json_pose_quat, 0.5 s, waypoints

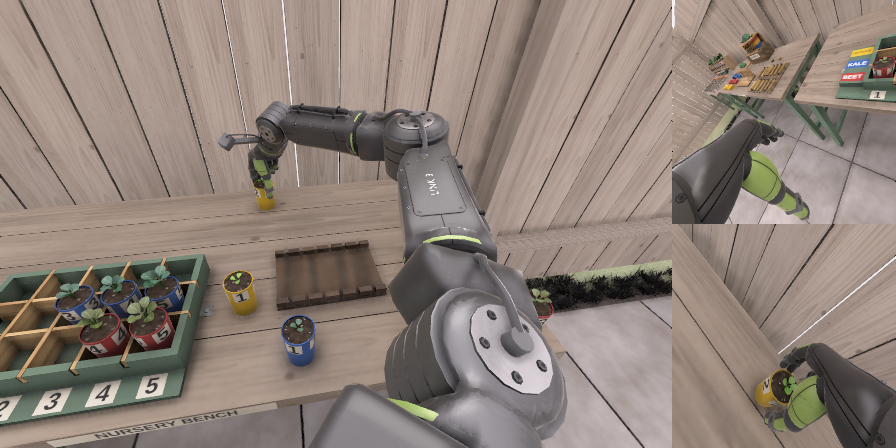R 581 -556 885, 2 1 -100, 89 -46 1, 67, tips 15 6 125, 24 88 126, 6 88 126, -10 40 66, -22 39 60. L 452 327 1038, 1 -1 -100, -100 -9 -1, 96, tips 15 12 123, 21 -106 124, 4 -106 125, -13 -107 122, -28 -104 102. Base. Head -59 38. Camera 66 -75 1286, 41 -68 -61, -85 -52 0
{"right": {"position": [0.581, -0.556, 0.885], "rotation": [0.001, 0.855, 0.519, 0.011], "gripper": 0.067, "thumb": [0.015, 0.006, 0.125], "index": [0.024, 0.088, 0.126], "middle": [0.006, 0.088, 0.126], "ring": [-0.010, 0.040, 0.066], "little": [-0.022, 0.039, 0.060]}, "left": {"position": [0.452, 0.327, 1.038], "rotation": [0.001, 0.738, -0.675, 0.005], "gripper": 0.096, "thumb": [0.015, 0.012, 0.123], "index": [0.021, -0.106, 0.124], "middle": [0.004, -0.106, 0.125], "ring": [-0.013, -0.107, 0.122], "little": [-0.028, -0.104, 0.102]}, "base": [0.000, 0.000, 0.000], "head": [-1.025, 0.659]}

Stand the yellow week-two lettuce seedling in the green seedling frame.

{"right": {"position": [0.580, -0.556, 0.885], "gripper": 0.047, "thumb": [0.017, 0.019, 0.125], "index": [0.021, 0.079, 0.126], "middle": [0.004, 0.081, 0.126], "little": [-0.021, 0.039, 0.060]}, "left": {"position": [0.452, 0.328, 1.038], "rotation": [0.000, 0.738, -0.675, 0.005]}}
